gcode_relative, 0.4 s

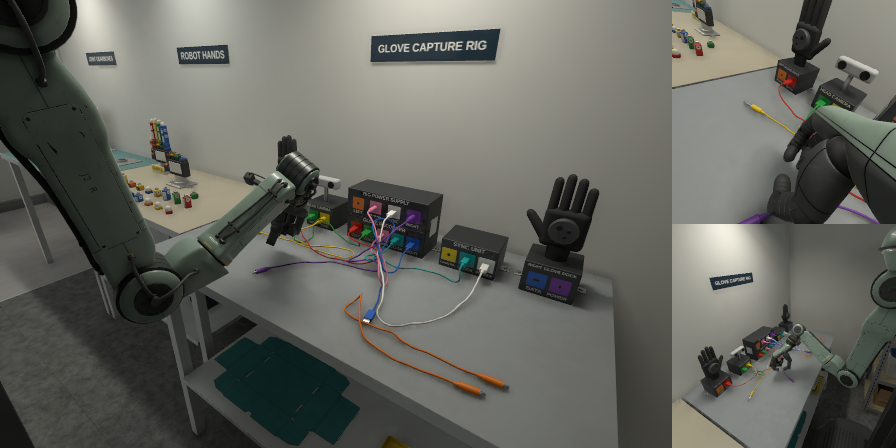R 494 43 64, -22 29 -93, 89 45 -7, 10, tips 22 36 128, 24 77 130, 8 52 89, -13 49 80. Base. Camera -71 -559 467, 74 53 -40, 59 -81 1

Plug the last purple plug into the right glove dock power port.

G91 G1 X-27.1 Y-25.8 Z-29.9 A0.0 B0.3 C15.7 S9.7
